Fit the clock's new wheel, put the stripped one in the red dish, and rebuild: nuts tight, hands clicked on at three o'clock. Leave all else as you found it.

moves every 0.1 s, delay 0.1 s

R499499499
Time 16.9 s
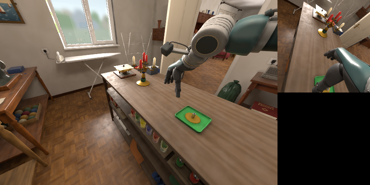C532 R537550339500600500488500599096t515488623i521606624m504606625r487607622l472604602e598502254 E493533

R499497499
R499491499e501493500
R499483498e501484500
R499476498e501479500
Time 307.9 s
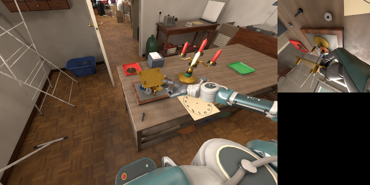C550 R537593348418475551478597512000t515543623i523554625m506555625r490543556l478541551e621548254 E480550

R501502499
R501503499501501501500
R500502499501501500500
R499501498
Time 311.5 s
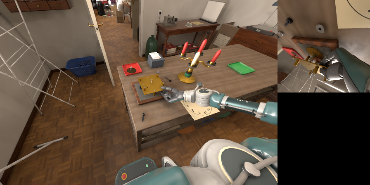C550 R537608348416487552489599506000t515542623i524553625m506554625r490543556l478541551e620547261 E480550

R499499500492500487500e497482508
R499498500494501490500
hold
hold
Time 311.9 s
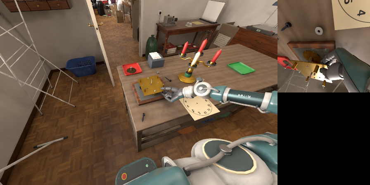C550 R538609348415506553505600496000t515543623i524554625m506554625r490543556l478541551e618542264 E480550

hold
R499500499500500499500t505532482i495481491m499484491
Rt501508497i499495498m500496498
Rt500499500i500501500m501500500
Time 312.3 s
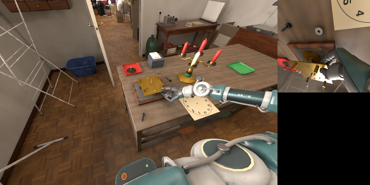C550 R538609348416507553506600496000t515543623i523554625m505554625r490543556l478541551e618542264 E480550

Rt500499500i501501500m501501500
Rt500499499i500501499m500501499
Rt500498499i500502499m500502499
Rt500492500i500506500m500507500r500499502l500499501
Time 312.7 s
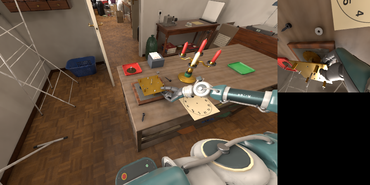C550 R538609348416507553506600496001t515540623i525556625m506556625r490543556l478541551e618541264 E480550

Rt500490501i499509500m500511500r500496504l501498505
Ri499506500m500512500r500499505l500499504
R499502498i500502500m500512501r500499503l500499503
R502503496m500512501r500501504l501499504
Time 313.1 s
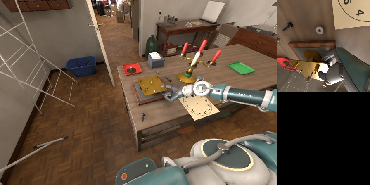C550 R538608349416507553506600497017t515530624i524564625m506561624r490541561l478540555e619541264 E480550

R509504492i500499500m500512501l501499504
R517504487m500513501r500501503
R521504484m500514502r500500502
R522504483m500514502l500500501
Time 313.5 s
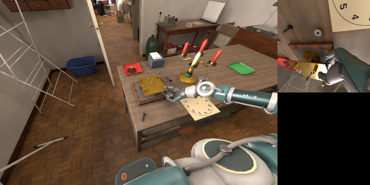C550 R543608345416507553506600496020t515530624i524563625m506566624r490542564l479539559e620539259 E480550

R521501486r500499501
R518495488m501505501r500499501
R514483489m500495500
R511474491m500489500
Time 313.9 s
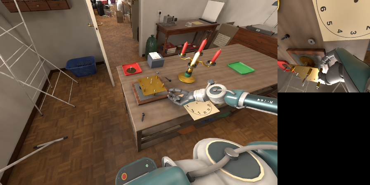C550 R550607340416507553506600496025t515530624i524563625m506575626r490540566l478539559e619538251 E480550

R508471493t500501500
R505475495m500494499
R502486498
Rm500499500
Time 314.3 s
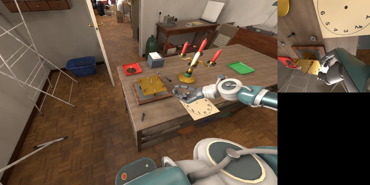C550 R554596338416507553506600496018t515530624i524563625m506564625r490540566l478539559e619533242 E480550

hold
hold
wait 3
R499501500
hold
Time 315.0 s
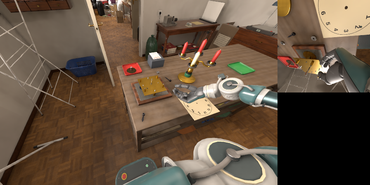C550 R554597338416507553506600496018t515530624i524563625m506564625r490540566l478539559e619533242 E480550

hold
hold
R500499501505490491500t500495500i500505500m500504500
R501500502510481482500t500491500i500509500m500509500
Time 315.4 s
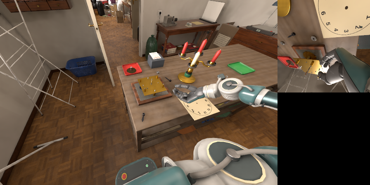C550 R554597338413509549510599499020t515530624i524564625m506565625r490540566l478539559e619533243 E480550

R501500503511478479500m500508500
R501500503511478479500
R500500503512478479500e500504512
R500499503512478479500
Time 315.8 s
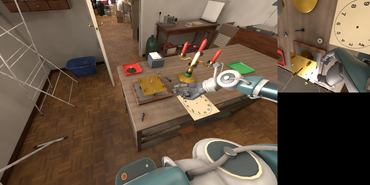C550 R555598338408531522536590523035t515522624i524572625m506572625r490540566l478539559e619533248 E480550

R500499502512478479500
R499499502512477479500
R498499502512477479500
R498499502512478479500
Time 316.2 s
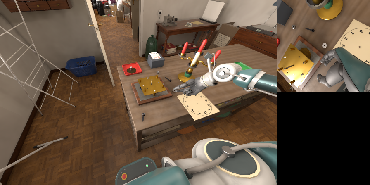C550 R555598339418557500549570552036t515522624i524572625m506573625r490540566l478539559e619534252 E480550

R498499501512478479500
R497499500512478479500
R497500500512478479500
R497500500512478479500
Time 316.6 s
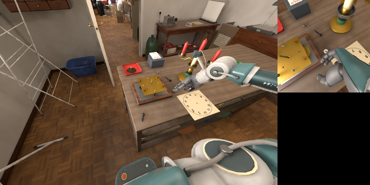C550 R556599339442580489545544578036t515522624i524572625m506573625r490540566l478539559e618534256 E480550

R497500500512478479500e500506507
R497500500512477480500
R497500499511477480500
R497501499511478479500
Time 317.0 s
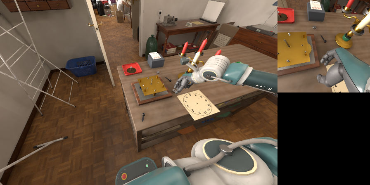C550 R556600339468594489528520594036t515522624i524572625m506573625r490540566l478539559e619536258 E480550

R496502499512478479500
R498504502511480481500
R505514516507488488500
R512524530
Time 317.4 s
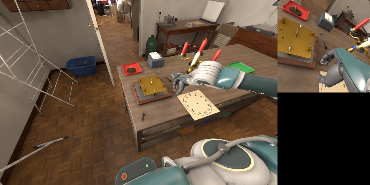C550 R557602341499600499502501600036t515522624i524572625m506573625r490540566l478539559e618537261 E480550

R513525532500499500500
R510519524
R504509512
hold
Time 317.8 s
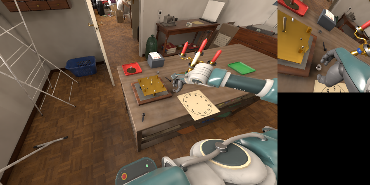C550 R562612353500600499500501600036t515522624i524572625m506573625r490540566l478539559e617543268 E480550

hold
R500499499
R500501500
R501507505
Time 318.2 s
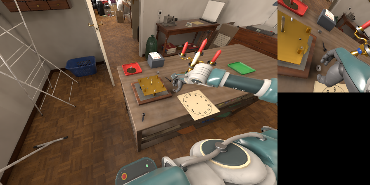C550 R562611353500600500500500600036t515522624i524572625m506573625r490540566l478539559e617543269 E480550

R501512510
R501515509
R500515505
R499515500
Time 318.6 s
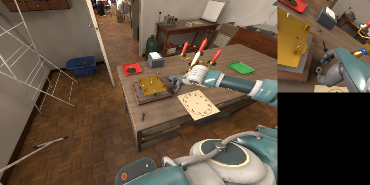C550 R563618357500600500500500600036t515522624i524572625m506573625r490540566l478539559e617547272 E480550

R500514499
R500508499
hold
hold
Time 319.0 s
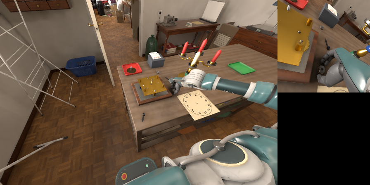C550 R563622357500600500500500600036t515522624i524572625m506572625r490540566l478539559e616548273 E480550

Rt500502500i500498500m500497500
Rt500505500i500496500m500495500
Ri500496500m500495500
Rt500504500i500496500m500495500
Rt500503500i500496500m500495500
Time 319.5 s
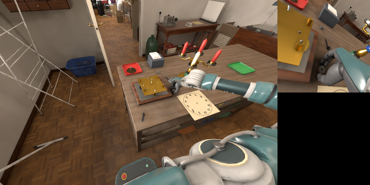C550 R563622357500600500500500600028t515525624i524569625m506568625r490540566l478539559e616548273 E480550

Rt500503500i500496500m500495500
Rt500503500i500496500m500495500
Rt500499500i500496500m500499500
Ri500496500
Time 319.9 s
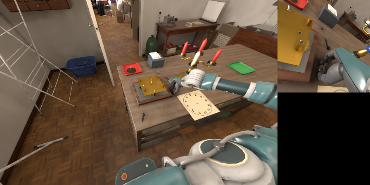C550 R563621357500600500500500600021t515528624i524564625m506563626r490540566l478539559e616548273 E480550

Ri500496500
Rt500501500i499500500m500499499
Rt501507499i499499500m500497499
Rt501508498i500499499m500496498r500500497l501501498
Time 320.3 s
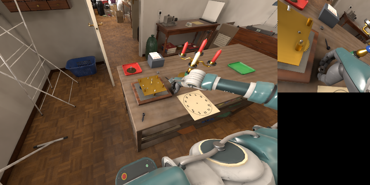C550 R563621357500600500500500600021t515526624i524561625m506563625r490540566l478539559e616548273 E480550

Rt500506499i500498499m500497499
R499499499t500506499i500497499m500496499r500500497l501500497
R499496499t500507499r500500497l500500498
R499493499l500500498
